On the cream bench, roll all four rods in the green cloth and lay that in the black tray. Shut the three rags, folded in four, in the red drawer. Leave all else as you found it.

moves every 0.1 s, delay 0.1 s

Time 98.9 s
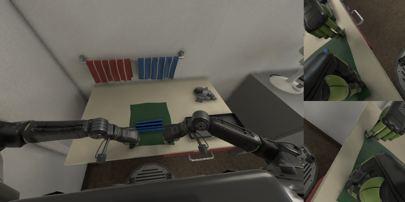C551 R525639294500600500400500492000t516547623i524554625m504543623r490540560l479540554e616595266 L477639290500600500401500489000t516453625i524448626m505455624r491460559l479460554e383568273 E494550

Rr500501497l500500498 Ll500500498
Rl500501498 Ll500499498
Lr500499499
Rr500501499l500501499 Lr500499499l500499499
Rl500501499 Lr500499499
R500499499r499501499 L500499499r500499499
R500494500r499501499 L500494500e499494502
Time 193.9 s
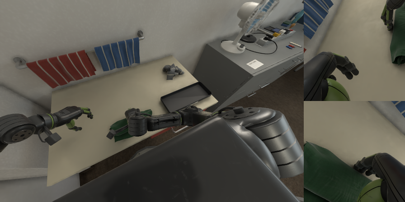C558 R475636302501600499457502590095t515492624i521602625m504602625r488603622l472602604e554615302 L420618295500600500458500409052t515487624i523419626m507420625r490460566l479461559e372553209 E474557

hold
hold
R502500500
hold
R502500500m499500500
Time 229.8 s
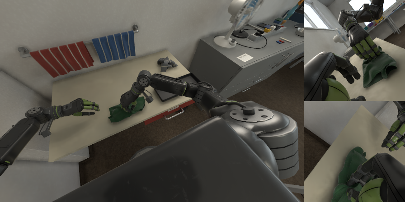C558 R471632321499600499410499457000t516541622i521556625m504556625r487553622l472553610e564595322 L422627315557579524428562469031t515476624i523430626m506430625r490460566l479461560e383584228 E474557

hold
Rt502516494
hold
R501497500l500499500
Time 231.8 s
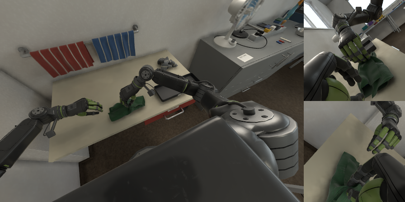C558 R468626326487599493411485458000t516540623i521555625m504555625r487551622l472551610e565595322 L430625314555580525427560468018t515470624i524438626m506437625r490460566l479461560e382584225 E474557

R498505512495500512500 L525493497500499501500t500496500i500506500m500505500
R498506509495501511500 L523494497500499501500t500496500i500506499m500505500
R498506507496500509500 L520495497500499501500t500496500i500506499m500505500e498496500
R499504505497500507500 L515495497t500496500m500505500
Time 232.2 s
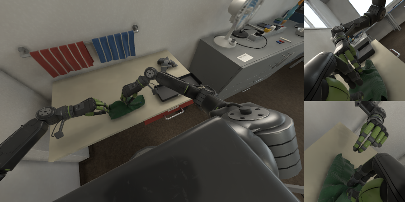C558 R466628331469594485415466460000t516541623i521556626m504555625r487550622l472551610e566599318 L440623313553581525427559467007t515466624i524446626m506443625r490460566l479461560e381584223 E474557

R500503504498500505500 L510496498t500496500m500505500
R500502501499500503500 L506498498t500496500i500501500
Lt500496500
Lt500496500
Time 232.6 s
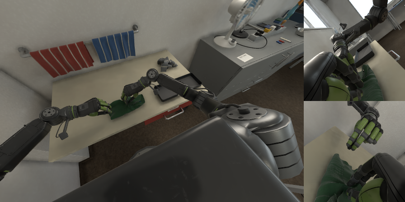C558 R465630333462591482418458461000t516541623i521556626m504555625r487550622l472551610e566601316 L445622312553581526427559466000t515462624i524449625m506449625r490460566l479461560e381583224 E474557

Lt500499500m500501500
L501499500t501492497i499504499m499505498r500500498l500500499
L504499501t502484494i498508497m499508496r500500497l501500497
L508499503499499501500t502479491i497511496m499510494
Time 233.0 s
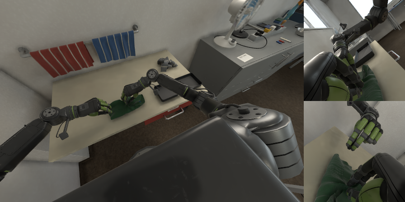C558 R465630333462591482418458461000t516541623i521556626m504555625r487550622l472551610e566601316 L445622312553581526427559466000t515459624i524450625m506450625r490460565l478461559e381583224 E474557

L513500505t501488496i498506498m500505497r500500497l501499497
L516501507499500501500t500498499i499502499m500501499r500500497l501499497
L519504508499500502500m499500500
L521506509499500503500t500498499i500501499r500499497l500500498
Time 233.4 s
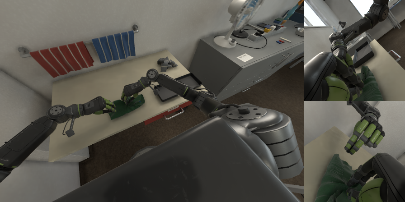C558 R465630333462591482418458461000t516541623i521556626m504555625r487550622l472551610e566601316 L451622315552582524426557465000t515458624i524450625m507451625r490460562l479460555e382584227 E474557

L522509509499500503500t500498499l500499499
L519512509498499503500r500498499
L514514506498499503500r500499500e506502514
L509514503499500502500t500497499l500500501e505502510
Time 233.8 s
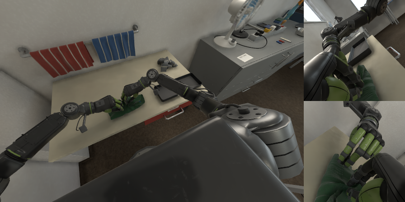C558 R465630333462591482418458461000t516541623i521556626m504555625r487550622l472551610e566601316 L459628319548585522424553463000t515459624i524450625m506450625r490459560l479459554e385586234 E474557

L505512501r500500501l500501501
L502509500
L500504499
Lt500495499i498504499m500504499
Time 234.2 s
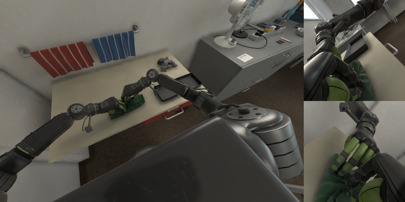C558 R465630333462591482418458461000t516541623i521556626m504555625r487550622l472551610e566601316 L461632320547586522423552463000t516457623i524449625m506450625r490459560l479460555e387588237 E474557

Lt501488495i497508497m500508496
Lt502482492i496512495m499511494r500499498l500499498
Rt501515494i500489496m500495498 Lt502484494i497510496m499509495r500500497
Rt501511496i500491497m500496498 L501501499t501489496i498508497m499507497r500499497
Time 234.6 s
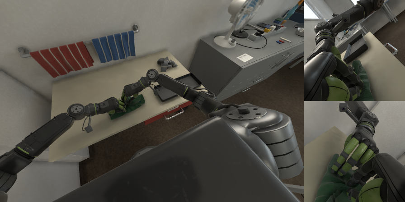C558 R465630333462591482418458461000t516541623i521556626m504555625r487550622l472551610e566602316 L461633319547586522423552463000t515456623i523450625m506452625r490458560l478459554e387588236 E474557

Rt500508498i500492498m500496499 Lt501492498i499507498m500505498r499499497l500499498
Rt500506498i499494498m500497499 Lt500495498i499506498m500504498
Rt500505499r501499500 Lt500496499
Rr501498500l500499500 L501502499m500504498
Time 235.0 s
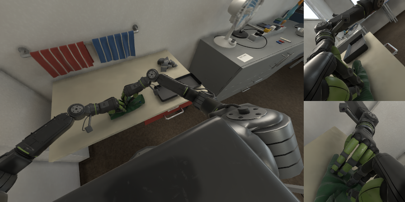C558 R465630333462591482418458461000t516540623i521555626m504555626r487550622l472551610e566602316 L461633320547586522423552463000t516456623i524450626m506451625r490457556l478458552e387588237 E474557

Rt500504499 Lt500496499i499504499r500500501
Ri500496499 Lt500497499l501501501
Rt500504499 Li499503499m499504498r500500502
Rt500503499 Lr500501502l501501502
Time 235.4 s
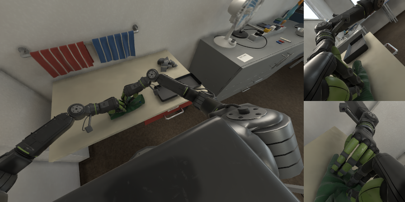C558 R465630333462591482418458461000t516539624i521555626m504554625r488549622l472550610e566602316 L461633320547586522423552463000t516456623i524449626m507451626r490458557l478459552e387588237 E474557

hold
Lt500498500m500503499
Lr500500501
Lt500499500l500500501
Lt500499499m500504498
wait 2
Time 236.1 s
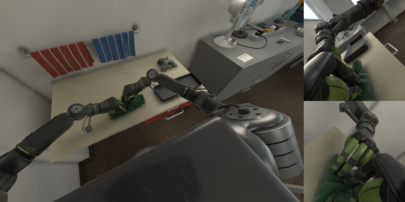C558 R465630333462591482418458461001t516539624i521554626m504554625r488549622l472550610e566602316 L461633320547586522423552463000t516456623i524449626m507451626r490458560l478460554e387588237 E474557

R500499501
R499499502 L500502499r500500501
R498498503
R498498504
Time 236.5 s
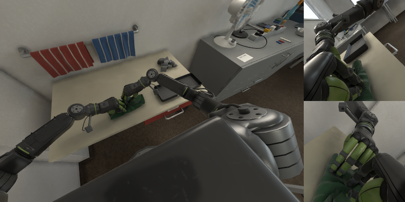C558 R465630333462591482418458461001t516539624i521554626m504554625r488549622l472550610e565601316 L461633320547586522423552463000t516456623i524449626m507451626r490458560l478460554e387588237 E474557

R497498505
R497499506
R496499506
R496498506
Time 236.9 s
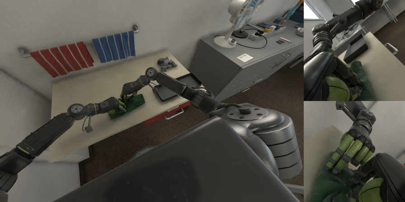C558 R464630336462591482418458461001t516538624i521554626m504554625r488549622l472550610e563601317 L461633320547586522423552463000t516456623i524449626m507451626r490458561l478459555e387588237 E474557

R497498506
R497499506
R497499505
R498498505
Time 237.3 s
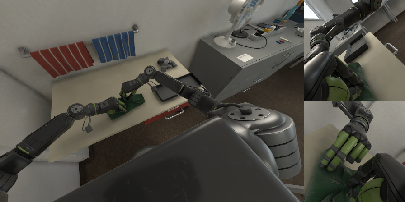C558 R462630339462591482418458461001t516538624i521554626m504554625r488549622l472550610e560600318 L461633320547586522423552463000t516456623i524449626m507451626r490458561l478459555e387588237 E474557

R498498504
R499499502
hold
R500499500
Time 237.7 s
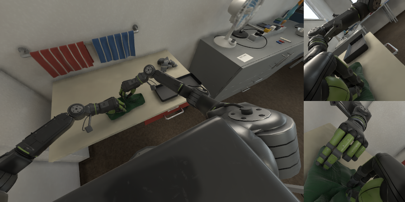C558 R461630340462591482418458461000t516539624i521554626m504554625r488549622l472550610e559600319 L461633320547586522423552463000t516456623i524449626m507451626r490458561l478459555e387588237 E474557

hold
hold
hold
hold
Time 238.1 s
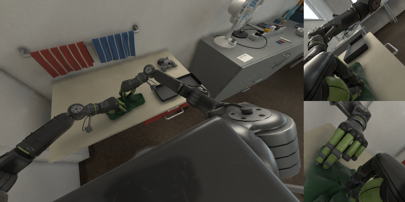C558 R461630340462591482418458461000t516539624i521554626m504554625r488549622l472550610e558600319 L461633320547586522423552463000t516456623i524449626m507451626r490458561l478459555e387588237 E474557

hold
R501499499
hold
hold
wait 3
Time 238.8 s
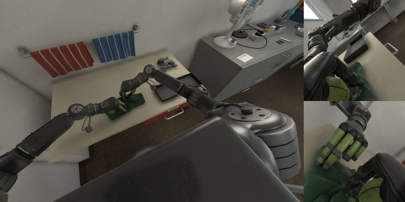C558 R461630340462591482418458461000t516539624i521554626m504554625r488549622l472550610e559600319 L461633320547586522423552463000t516456623i524449626m507451626r490458561l478459555e387588237 E474557

hold
hold
hold
hold
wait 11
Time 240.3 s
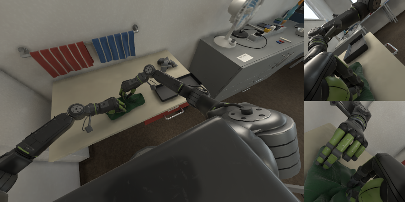C558 R461630340462591482418458461000t516539624i521554626m504554625r488549622l472550610e559600319 L461633320547586522423552463000t516456623i524449626m507451626r490458561l478459555e387588237 E474557

hold
hold
hold
hold
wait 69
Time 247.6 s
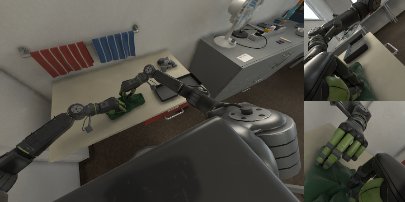C558 R461630340462591482418458461000t516539624i521554626m504554625r488549622l472550610e559600319 L461633320547586522423552463000t516456623i524449626m507451626r490458561l478459555e387588237 E474557

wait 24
R500499500
R499499502
R498499503
R498499504
R497499505
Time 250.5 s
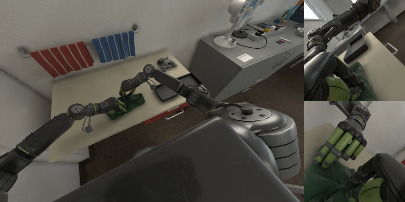C558 R461630341462591482418458461000t516539624i521554626m504554625r488549622l472550610e558600319 L461633320547586522423552463000t516456623i524449626m507451626r490458561l478459555e387588237 E474557

R497499505
R497499506
R497499506
R496499506
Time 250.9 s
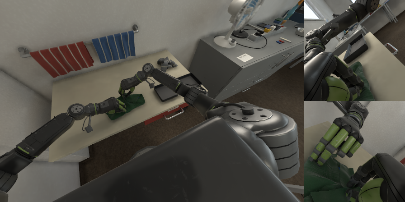C558 R459630344462591482418458461000t516539624i521554626m504554625r488549622l472550610e555599320 L461633320547586522423552463000t516456623i524449626m507451626r490458561l478459555e387588237 E474557

R496499506
R497499505
R498499504
R499499503
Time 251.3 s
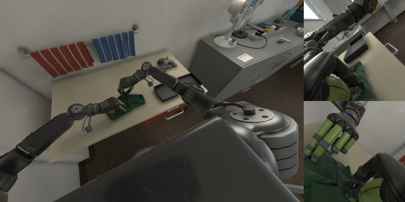C558 R457630347462591482418458461000t516539624i521554626m504554625r488549622l472550610e552598321 L461633320547585522423552463000t516456623i524449626m507451626r490458561l478459555e387588237 E474557

R499498502
hold
R500499500
hold
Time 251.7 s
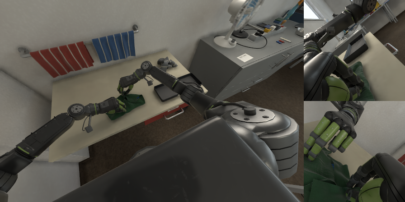C558 R457630348462591482418458461000t516539624i521554626m504554625r488549622l472550610e551597322 L461633320547585522423552463000t516456623i524449626m507451626r490458561l478459555e387588237 E474557

hold
hold
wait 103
R500496499499499498500t499505499i500496499 L500497498t500497499i499506498m499505498
R499493499498498495500t500512496i500493497m501497499 L498492497501500500500t500490497i498509497m499508496
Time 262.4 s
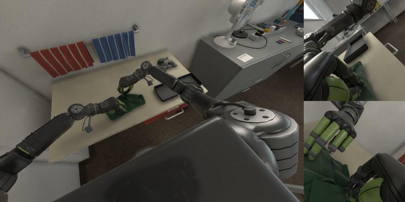C558 R457630348462591482418458461000t516539624i521554626m504554625r488549622l472550610e551597322 L461633320547585522423552463000t516456623i524449626m507451626r490458561l478459555e387588237 E474557

R498489500497498492500t501519493i499489496m501495498 L495485496501500499500t501482493i496512495m498510494r500500498l501500499
R498487499496497490500t501520492i499488495m501494498 L492480495501501498500t502480492m499510494r500499497l501499498
R497485499495496488500 L486479493
R497483500494496487500t501520492r500499500l500499500 L480481491501500499500t503483492r500499497l500499498
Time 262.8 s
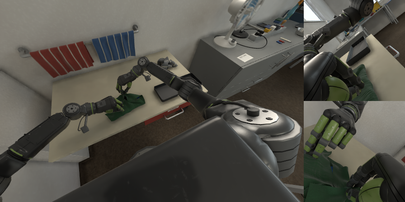C558 R457626348473593477415465460000t516540624i521554626m504553625r488549622l472550610e547593325 L459627318548585523424553464000t514454623i524451625m503455624r490458559l479459554e385586234 E474557

R497483501493497487500m500494497 L475485492t501495498i499504498m503499499l500500498e490489487
R497484501492497486500 L473490493500500501500t500502500i500501499m503496501r500499498l500500498
R498485501492497487500 L472493495499500502500t500503500i500501499m503496501r500501501l500501501
R498485502491497487500 L472494495499500502500t499501499m501498500r500501503l501501503
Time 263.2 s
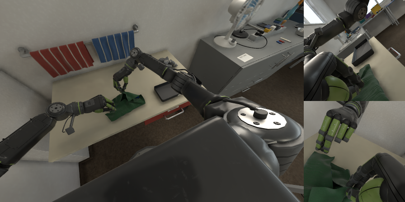C558 R456619348493594466412479458000t517540624i521554626m504553625r488548622l472549610e536583330 L448621315548584523424554464000t516454623i525449626m505453624r490457556l478459551e381581228 E474557

R498487502492498488500 L475495495499500502500m500499500
R498489501493499490500 L478497496499500502500t499501500r500501502
R499492501495499493500 L483498497m499499501l500500501
R500494500496499496500 L489499498499500501500i499502500m499498501r500500501
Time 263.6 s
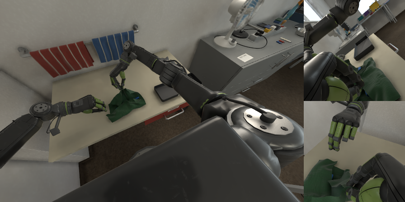C558 R456614349511588454410489458000t516541624i522554626m504554626r488548622l472549610e523572330 L437619313546586522422551463000t516455622i525448626m506452624r490458559l479460554e379578224 E474557

L496499499
R502498499500500499500
hold
Lt500501500
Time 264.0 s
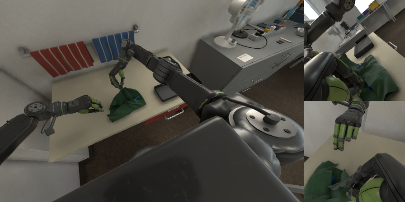C558 R455613349515586451410491457000t516541624i522554626m504554626r488548622l472549610e517568330 L433619313545587521422550463000t516455622i525448626m505452624r490458560l478460554e379578224 E474557

R501499499
Li500502499
hold
hold
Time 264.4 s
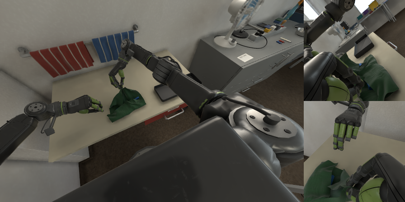C558 R455613349515586451410492457000t516541624i522554626m504554626r488548622l472549610e517568329 L433619313545587521422550463000t516456622i525449626m505452624r490458560l478460554e379578224 E474557

hold
hold
hold
hold
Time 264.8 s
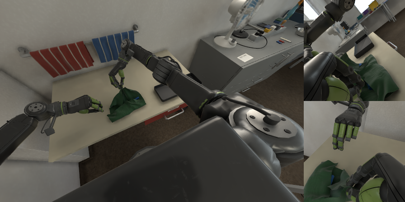C558 R455613349515586451410492457000t516541624i522554626m504554626r488548622l472549610e517568329 L433619313545587521422550463000t516455622i525448626m505452624r490458560l478460554e379578224 E474557

hold
hold
hold
hold
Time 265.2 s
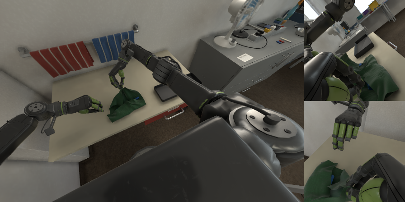C558 R455613349515586451410492457000t516541624i522554626m504554626r488548622l472549610e517568329 L433619313545587521422550463000t516455622i525448626m505452624r490458560l478460554e379578224 E474557

hold
R501499500502500500500
R500500503505500500500
R498504505509500501500
R497507507511500501500
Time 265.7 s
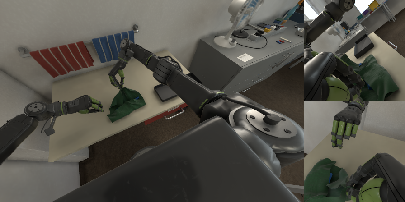C558 R455613350515588456410494457000t516541624i522554626m504554626r488548622l472549610e517568330 L433619313545587521422550463000t516455622i525448626m505452624r490458560l478460554e379578224 E474557

R496513510513501502500
R495517513515501503500
R495521513515500504500
R495523512514500505500
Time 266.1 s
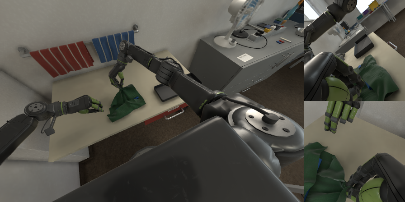C558 R452621356512596475410500457000t516541624i522554626m504554626r488548622l472549610e520571330 L433619313545587521422550463000t516455622i525448626m505452624r490458560l478460554e379578224 E474557

R496523511511501505500
R497520509509500505500t501519492
R498515506506500504500
R500510503504500502500
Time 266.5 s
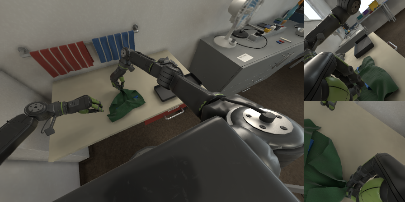C558 R449631361505599490410500457000t516541624i522554626m504554626r488548622l472549610e521575329 L433619313545587521422550463000t516455622i525448626m505452624r490458560l478460554e379578224 E474557

R501505501502500501500
hold
hold
hold
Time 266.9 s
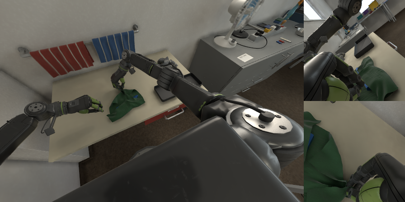C558 R449633362504600492410500457000t516541624i522554626m504554626r488548622l472549610e521576328 L433619313545587521422550463000t516455622i525448626m505452624r490458560l478460554e379578224 E474557

hold
B504500500
B514500500
B525500500
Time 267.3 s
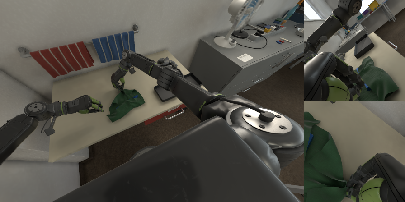C558 R449633363504600492410500457000t516541624i522554626m504554626r488548622l472549610e521577329 L433619313545587522422550463000t516455622i525448626m505452624r490458560l478460554e379578224 E474557

R499501503500500500500 B532500500
B530500500
B520500500
hold
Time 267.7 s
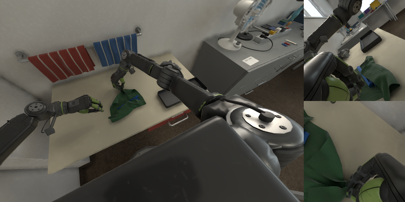C558 R449634362504600492410500457000t516541624i522554626m504554626r488548622l472549610e522576326 L434620313545587521422550462000t516455622i525448626m505452624r490458560l478460554e380578222 E474557

hold
hold
hold
hold
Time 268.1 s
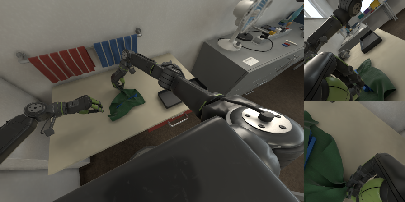C558 R449632362503600493410500457000t516541624i522554626m504554626r488548622l472549610e522577330 L433619313545587522422550463000t516455622i525448626m505452624r490458560l478460554e378577224 E474557

hold
hold
hold
hold
